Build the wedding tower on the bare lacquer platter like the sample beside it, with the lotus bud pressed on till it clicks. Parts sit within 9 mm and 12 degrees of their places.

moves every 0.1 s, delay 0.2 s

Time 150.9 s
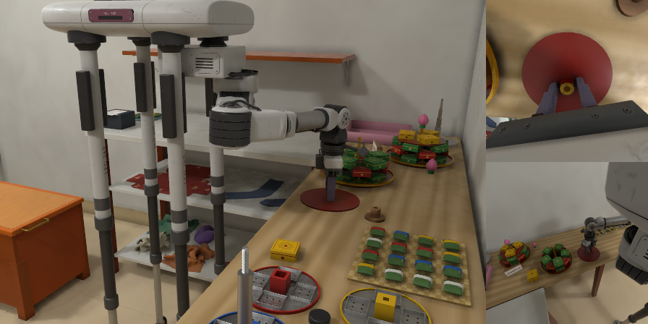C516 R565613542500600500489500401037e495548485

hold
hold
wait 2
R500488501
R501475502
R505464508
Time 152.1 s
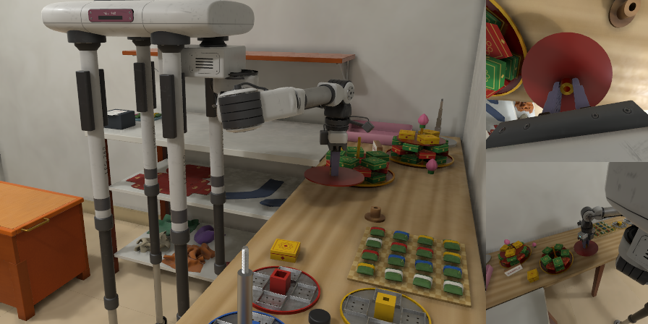C516 R570592550500600500489500401022e508534487

R523471537500500500500e546478518
R524474538
R525478540
R525482541
R526487541e544490529
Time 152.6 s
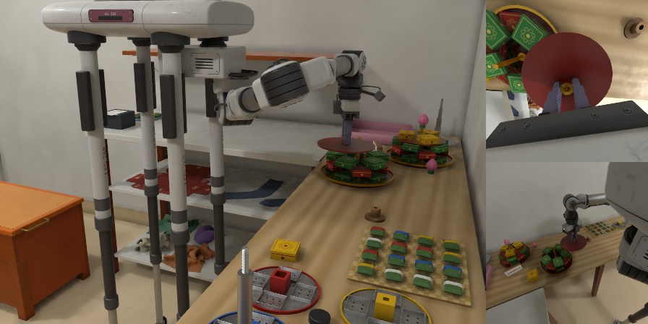C516 R581577567500600500489500401022e528525495

R525491540e547506528
R522496535e540509525
R517500527
R511505517
R506509510
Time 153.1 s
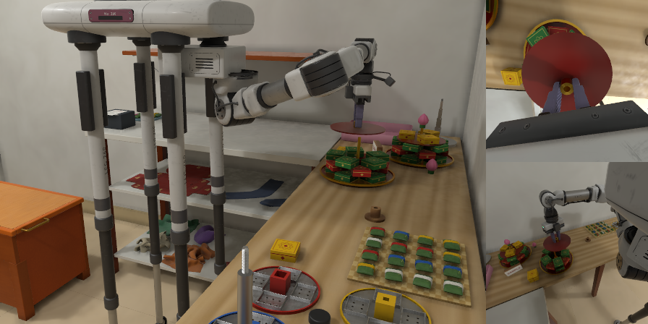C516 R594570588499600500489500401022e551522510

R502511504
R500510501
R500507500
R500504500
R500502499
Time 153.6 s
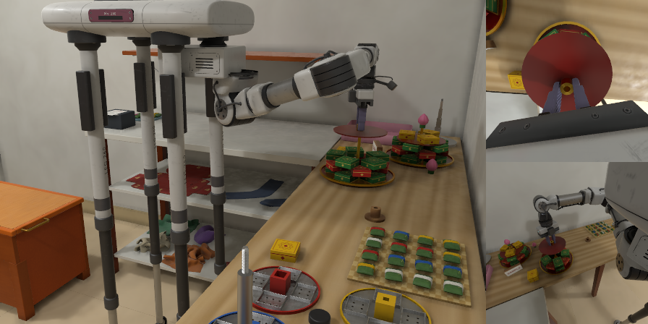C516 R598575593500600500489500401022e556523513

R500501499
hold
hold
R500503500
R500506500
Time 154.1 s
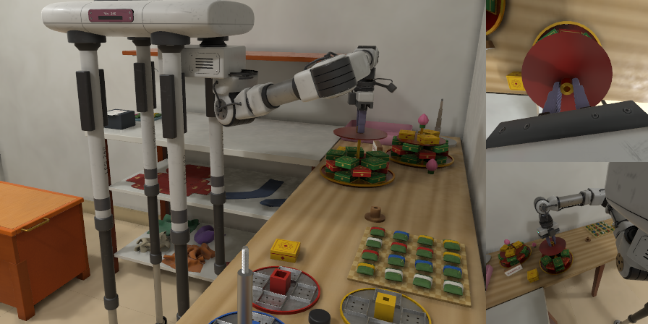C516 R598576593500600500489500401022e556524513

R500506500
R500504500
R500503500
R500504500
R500504501
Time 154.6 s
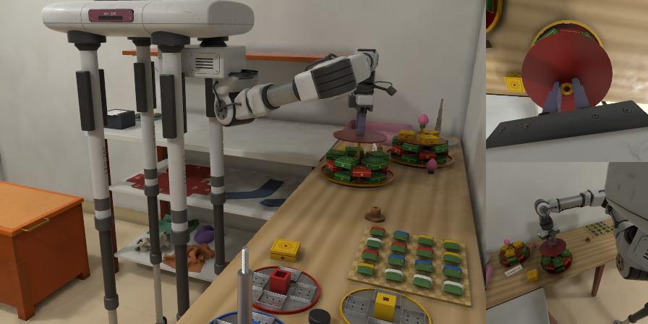C516 R598579593500600500489500401022e557525513

R500504501
hold
hold
hold
R499505499
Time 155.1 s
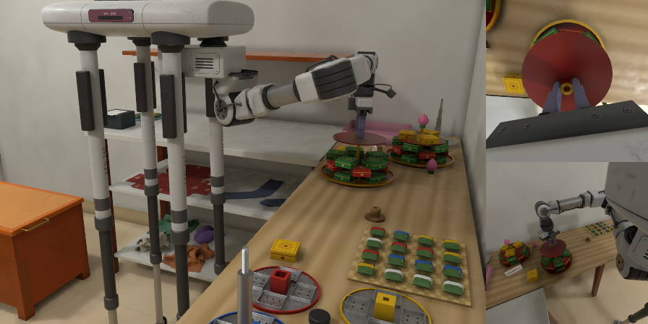C516 R598580593500600500489500401022e557525513

R499512499
R500517499
R501519500
R500519500
R500517500
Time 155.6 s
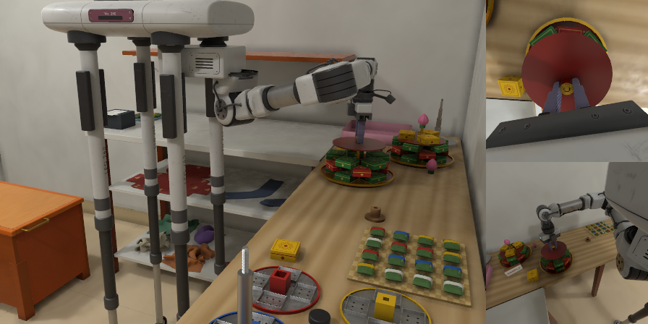C516 R598586592500600500489500401022e557527512

R499513500
R500508500
R500504500
R500502500500500500515
R500501500
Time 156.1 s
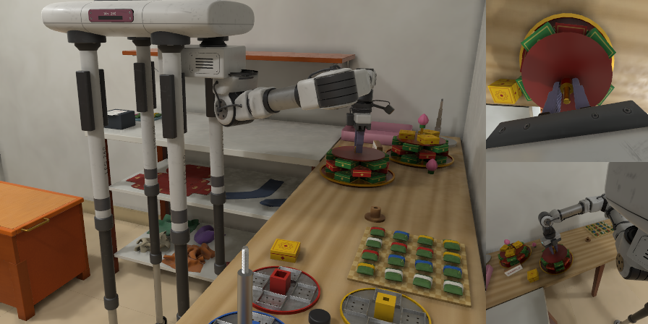C516 R598593592500600500489500401022e558531512

hold
hold
hold
hold
hold
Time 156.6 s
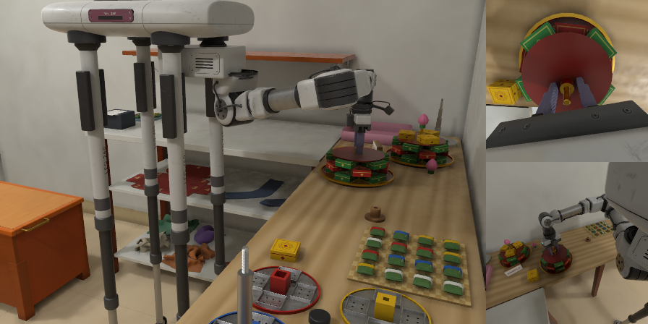C516 R598594592500600500489500401037e558531512

hold
R500487500
R500472502
R500460509500502500500
R500457518500504500530e506481515
R500469533500507500500
R500487546500509500500
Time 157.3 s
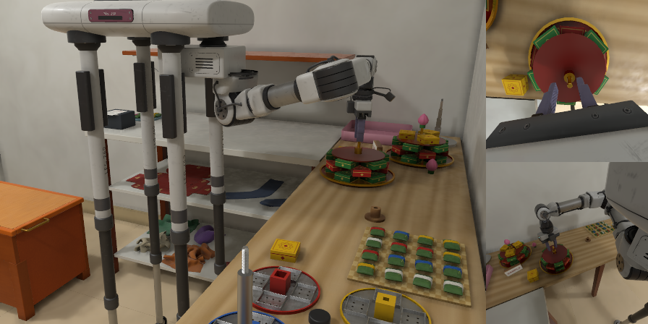C516 R598581595500600500487500401037e558526514

R500507551500509500500e533508539
R501522550501509500500e533520537
R501531547501510500500e528516537
R500532545500509500500e523510538
R500530540500508500500e519510535
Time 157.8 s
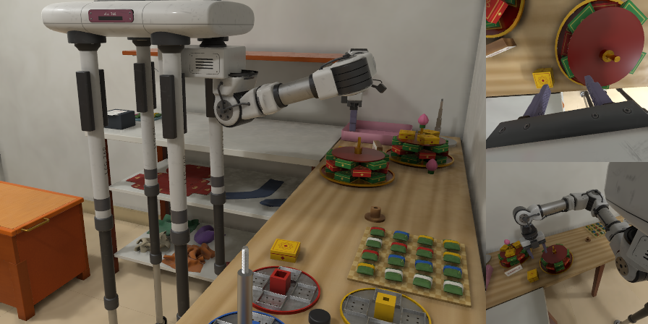C516 R599581619500600500471500404067e571525531

R500527534501507499500
R500523523501505499500
R500520513
R500517506
R500515501
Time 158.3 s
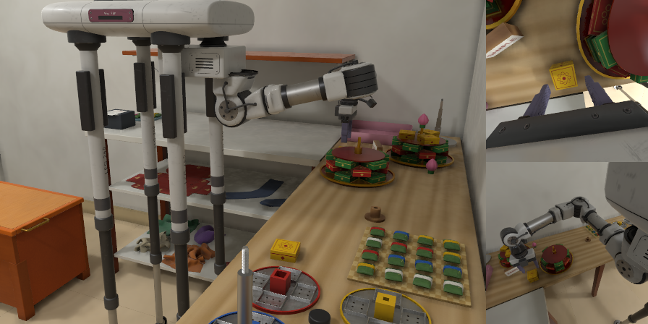C516 R599597637500600500459500409067e581531549

R500511500
R500506500
R500502500
hold
hold
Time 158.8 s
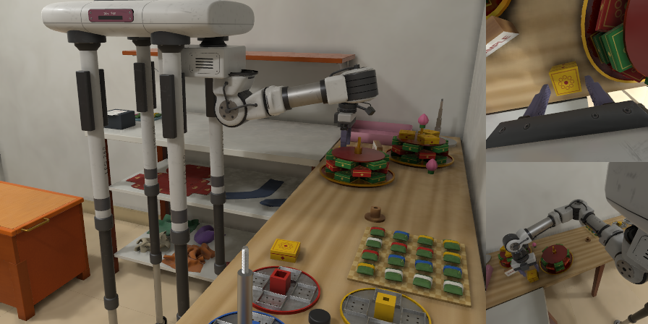C516 R599602638500600500459501409067e582533550

R500505501500500501497
R500510501500500501496
R500512501
R500511501
R500508500
R501504500500500500497
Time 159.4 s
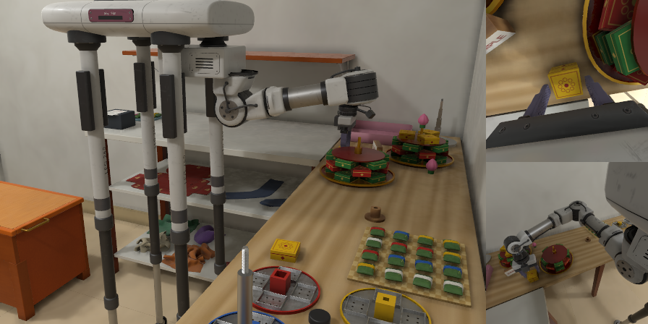C516 R599605638499600500459500409065e583535550

hold
R500500500500500500497
hold
R500500500500501500497
hold
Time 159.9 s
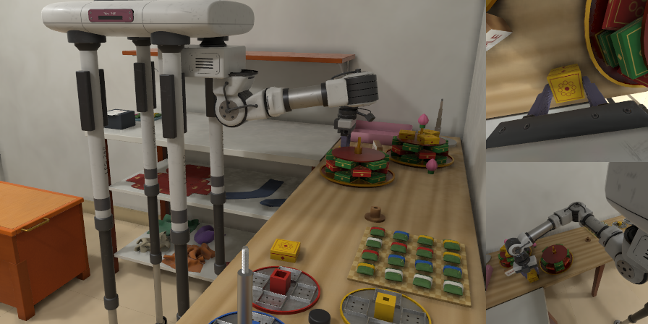C516 R599607638499600500459500409057e583536550

R500500500500500500497
R500498500
R500489499
R499477497
R497468489
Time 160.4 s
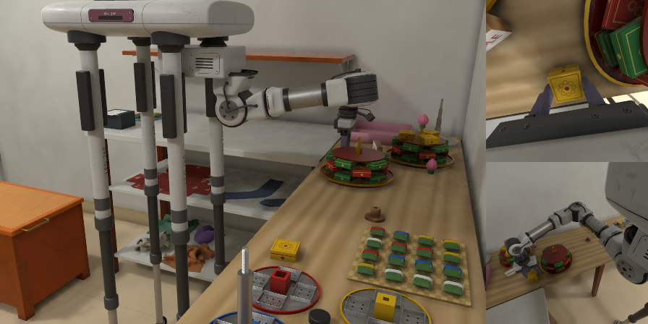C516 R599607638499600500459500409053e583536550

R494463479
R491465469
R488471462e481488464
R488477458499500500500e478492461
R488480456
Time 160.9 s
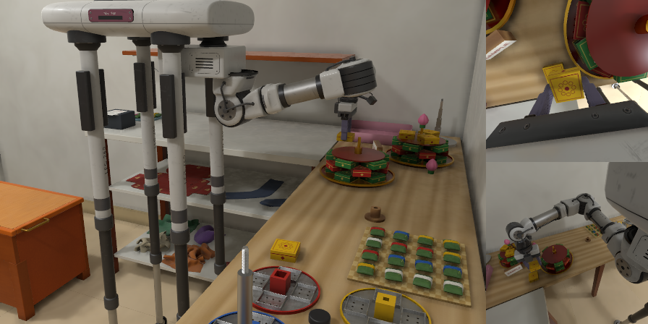C516 R596589627500600501459500409053e578528542

R487484456
R487487457
R489491463
R492495472
R495502482
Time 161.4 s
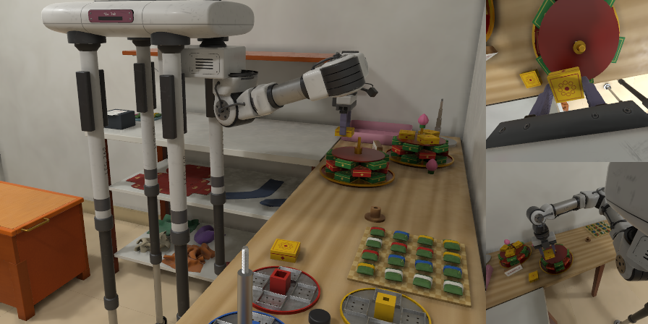C516 R588580603500600500459500409053e561524517

R497508490
R499512496
R500512499
R500510500
R500506500
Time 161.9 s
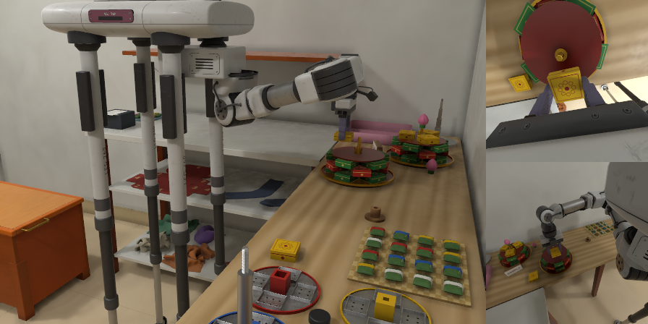C516 R586583598500600500459500409053e557526513

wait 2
R500500500
hold
R500501500
R500506500
R500511500e503508499
R501514500
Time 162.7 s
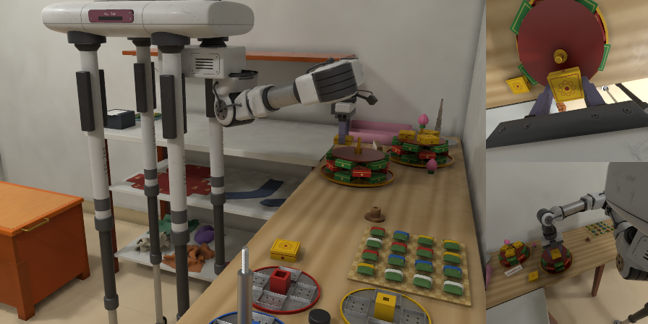C516 R586586598500600500459500409053e557527513

R500515500
R500511500
R500506501500500500514
R500503500
hold
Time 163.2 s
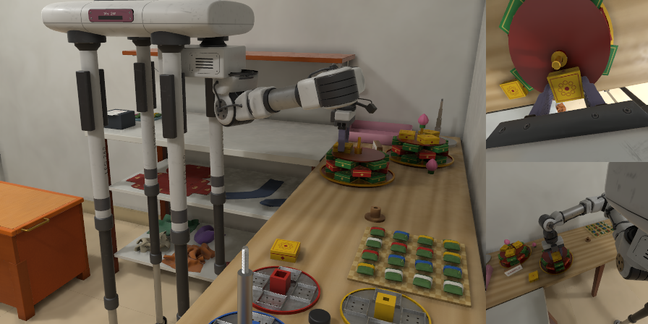C516 R586592598500600500459500409053e559530512

R500501500
hold
hold
hold
hold
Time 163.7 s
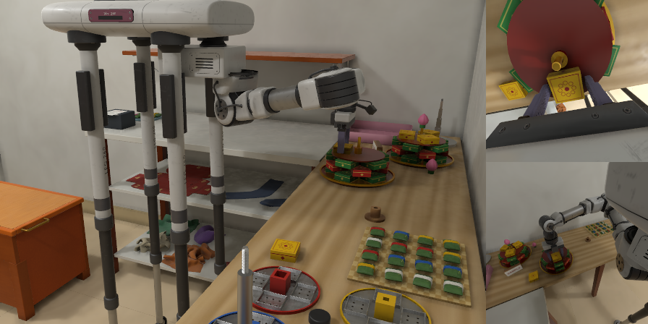C516 R586593598500600500459499409067e559531513

R500487502501500499500
R502476506
R507474521
R511481538
R514493548
R514505551
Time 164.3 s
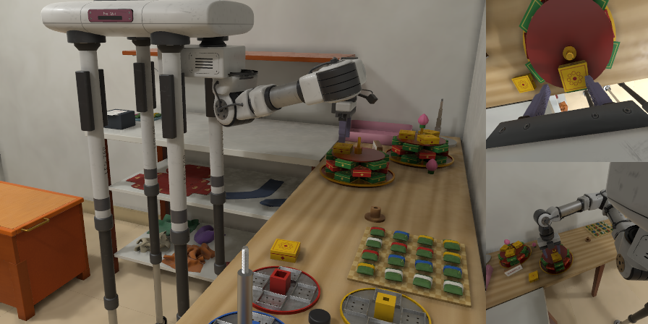C516 R589584604501600501459501409067e560527516

R514515550e530508546
R514522547
R512529541
R510533533
R506532522
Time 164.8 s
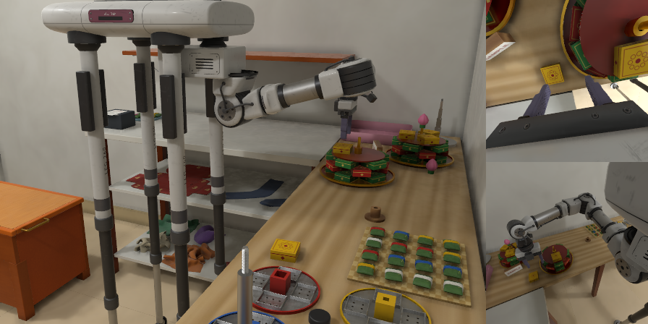C516 R597590630500600500459500409067e577527540

R503528511
R501522504
R501516501
R500511500
R500506500
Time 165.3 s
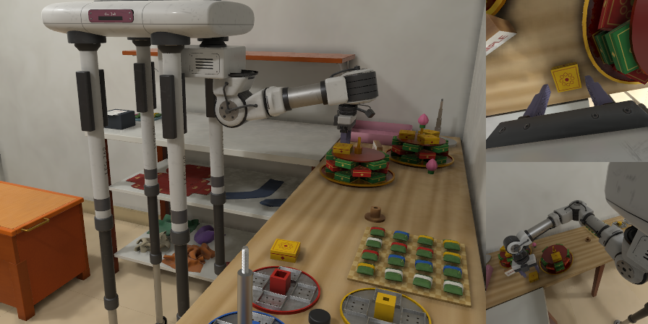C516 R599605638500600500458500409067e583534550

R500503500
hold
hold
hold
R500504499500499501497
R500509499
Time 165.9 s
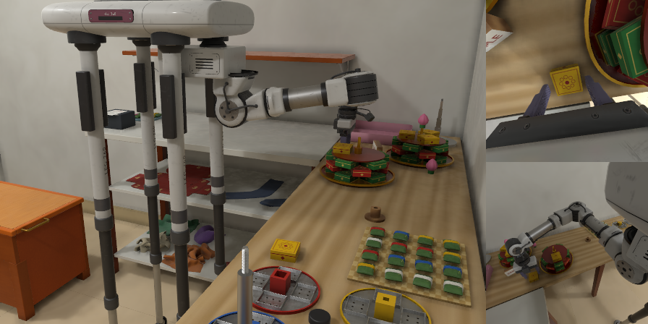C516 R599607638501600500459501409067e583536550

R500512500
R500511500
R500507500500500500497
R500504500
R500502500500500500497
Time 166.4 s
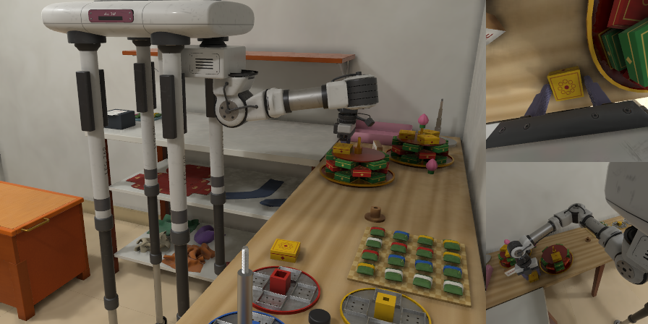C516 R599612638500600500459500409061e583538551

hold
R500500500500500500497
hold
R500500500500500500497
hold
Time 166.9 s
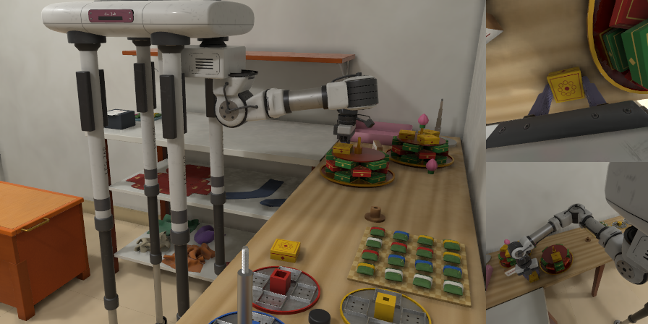C516 R599613638500600500459500409055e584539551

R500497500
R500487500
R500474497500498500500
R502463490500492500500
R504459483499487500500
